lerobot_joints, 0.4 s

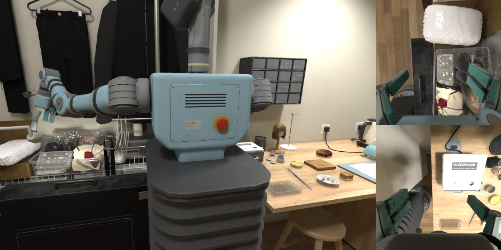R joints 67 21 46 9 -114 -16, 521 -387 456, 0 0 -100, 0 -100 0, 120. L joints 67 45 49 5 -108 -130, 435 613 521, 6 31 -95, 100 -4 5, 120. Torso joints 335. Camera -573 168 755, 94 -22 -24, -22 -97 1
{"right_j1.pos": 67.2, "right_j2.pos": 21.5, "right_j3.pos": 46.0, "right_j4.pos": 8.9, "right_j5.pos": -114.4, "right_j6.pos": -16.2, "right_grip.pos": 100, "left_j1.pos": 67.3, "left_j2.pos": 44.8, "left_j3.pos": 49.5, "left_j4.pos": 4.8, "left_j5.pos": -108.4, "left_j6.pos": -130.3, "left_grip.pos": 100, "t1.pos": 334.8}

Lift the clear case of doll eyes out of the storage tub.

{"right_j1.pos": 68.1, "right_j2.pos": 21.4, "right_j3.pos": 45.9, "right_j4.pos": 8.6, "right_j5.pos": -115.2, "right_j6.pos": -16.3, "right_grip.pos": 100, "left_j1.pos": 69.0, "left_j2.pos": 44.5, "left_j3.pos": 48.6, "left_j4.pos": 3.7, "left_j5.pos": -108.8, "left_j6.pos": -131.0, "left_grip.pos": 100, "t1.pos": 289.3}
